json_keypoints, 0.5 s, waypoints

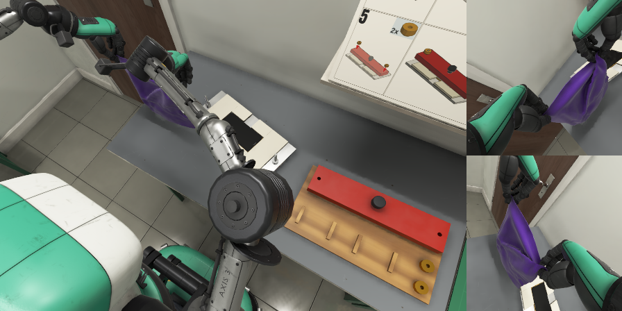R 551 187 235, 0 0 -100, 85 53 0, 0, tips 15 43 123, 21 55 125, 4 52 125, -12 48 122, -28 51 109. L 552 380 255, 0 1 -100, -95 32 0, 0, tips 14 -40 125, 22 -50 126, 4 -48 126, -13 -47 122, -27 -49 109. Base. Camera 250 -245 783, 33 31 -89, 52 -85 -10
{"right": {"points": [551.2, 187.4, 355.2, 542.5, 181.8, 235.2, 559.4, 192.5, 235.1], "thumb": [15.3, 43.4, 122.7], "index": [21.1, 55.0, 125.2], "middle": [4.0, 52.2, 124.5], "ring": [-12.2, 48.5, 121.9], "little": [-27.6, 50.6, 109.5]}, "left": {"points": [551.1, 378.5, 375.2, 542.1, 383.3, 255.2, 561.0, 376.9, 255.2], "thumb": [14.4, -39.9, 124.8], "index": [21.7, -50.4, 125.7], "middle": [4.4, -47.9, 125.8], "ring": [-12.8, -46.9, 121.5], "little": [-27.3, -49.1, 109.4]}, "base": [0.0, 0.0, 0.000]}

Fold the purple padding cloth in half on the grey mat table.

{"right": {"points": [551.2, 187.3, 355.1, 542.5, 181.6, 235.1, 559.4, 192.3, 235.1], "thumb": [17.0, 56.2, 117.6], "index": [20.2, 44.7, 121.2], "middle": [4.3, 48.3, 122.6], "ring": [-12.2, 49.3, 121.9], "little": [-27.4, 51.3, 109.5]}, "left": {"points": [551.0, 378.7, 375.3, 542.1, 383.5, 255.4, 561.0, 377.1, 255.3], "thumb": [16.8, -59.7, 117.2], "index": [19.9, -38.3, 120.7], "middle": [4.9, -41.4, 122.3], "ring": [-12.8, -46.9, 121.6], "little": [-27.2, -49.1, 109.4]}}
